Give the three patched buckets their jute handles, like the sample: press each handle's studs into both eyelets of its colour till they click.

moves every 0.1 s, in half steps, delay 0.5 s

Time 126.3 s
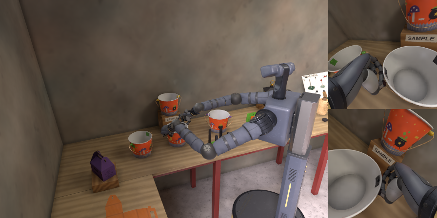C526 R527740661479598498449491585000t516535605i519556608m507545562r490544556l478542551e628693666 L495740627512591539586510450000t514464605i519444608m506455563r490457556l478458551e554712529

R497500486500486500500 L511502512500510500500
R500500491501474497500 L507502508500518500500
R503500494501468497500 L503500505498520501500
R505500497501470497500 L499500503498518501500
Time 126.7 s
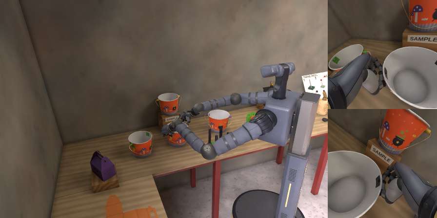C526 R527740661478598499453490588000t515536605i519556608m507545562r490544556l478542551e627693664 L495740627510591539588510453000t514464605i519444608m506455563r490457556l478458551e554713529

R504500500502476499500 L498500501498514501500
R504500503502482499500 L499500498498510501500
Rt502513493i502487492r500500499 L499500498500506500500t503483490
Rt502508496i501491495m500501499l500500499
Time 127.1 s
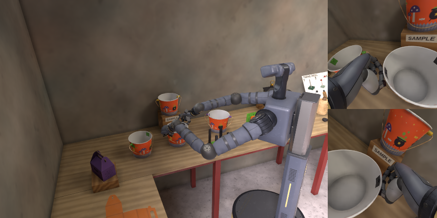C526 R527740661479598498446490584000t515535605i519556608m507545562r490544556l478542551e629693667 L495740627513591539585510448000t515464605i519444608m506455563r490457556l478458551e554712529

Rt501507497i501492496
Rt501507496
Rm500499501
hold
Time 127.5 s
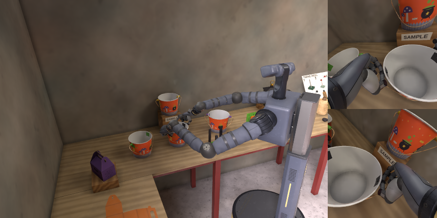C526 R528740661480598495432490572000t517535606i519556608m507545562r490544556l478542551e632693672 L495740627516592536579510439000t517465605i519444608m506455563r490457556l478458551e553711531

hold
R501500502
hold
hold
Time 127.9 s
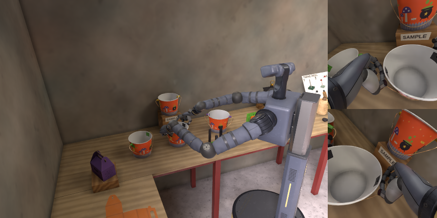C526 R528740661481598495431490572001t517535606i519556608m507546562r490543555l478542550e632693672 L495740627517592536578510439000t517465605i519444608m506455563r490457556l478458551e553711531

R499500498500506500500t501509495i502490494r500500501l500500501 L503500501500492500500t501483490
R495500496500512500500t501511494i502488493 L506500503500484500500
R492500491498512501500t501510495i501489494 L508500507502484499500
R490500487498510501500t502508496i500491495 L510500510502488499500
R492500486498508501500t503510495i502489494 L512500514502492499500
R491500484498506501500t504512494i503487492 L515502515502494499500
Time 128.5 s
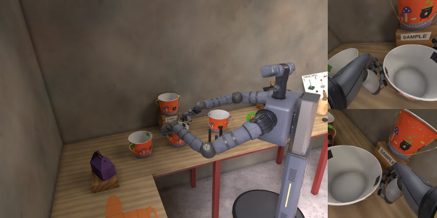C526 R528740661481598495431490572001t517535606i519556608m507545563r490543555l478542550e632693672 L495740627517592536578510439000t517465605i519444608m506455563r490457556l478458551e553711531

R489500481498504501500t505513493i501486491 L516502516501494497500
R489498481t507515491i498487491
R493498483501500502500t510516491i503484489 L513502515500500500500
hold
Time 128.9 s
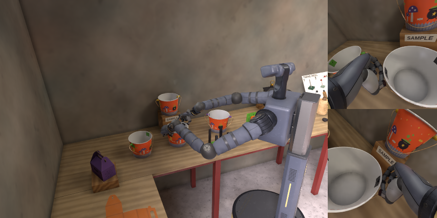C526 R528740661480598496438490578001t515535606i518556608m507545563r490543556l478542551e630693669 L495740627513592538585510448000t514464605i519444608m506455563r490457556l478458551e554712530

hold
hold
R498498488498492501500 L510502510500510500500
R501498493499486498500 L506500506500518500500
